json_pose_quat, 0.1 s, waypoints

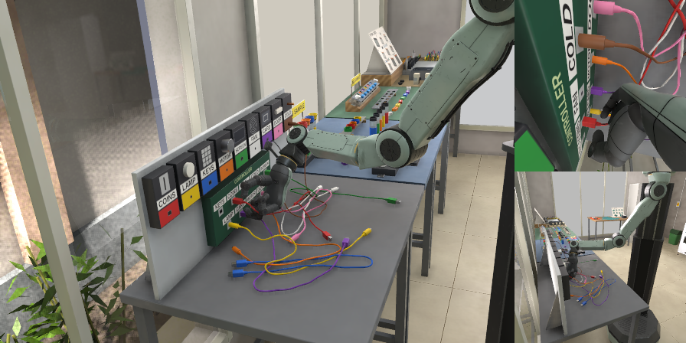R 521 -451 962, 95 30 -6, -9 7 -99, 16, tips 22 32 128, 23 81 130, 7 52 92, -14 48 80. Base. Camera 825 767 1550, -26 -89 -36, -95 31 -8
{"arm": {"position": [0.521, -0.451, 0.962], "rotation": [0.570, -0.569, 0.456, -0.379], "gripper": 0.016, "thumb": [0.022, 0.032, 0.128], "index": [0.023, 0.081, 0.130], "middle": [0.007, 0.052, 0.092], "ring": [-0.014, 0.048, 0.080]}, "base": [0.000, 0.000, 0.000]}

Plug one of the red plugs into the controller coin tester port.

{"arm": {"position": [0.519, -0.450, 0.961], "rotation": [0.567, -0.572, 0.452, -0.384], "thumb": [0.022, 0.032, 0.129], "index": [0.023, 0.082, 0.130], "middle": [0.008, 0.053, 0.094], "ring": [-0.014, 0.049, 0.079]}}
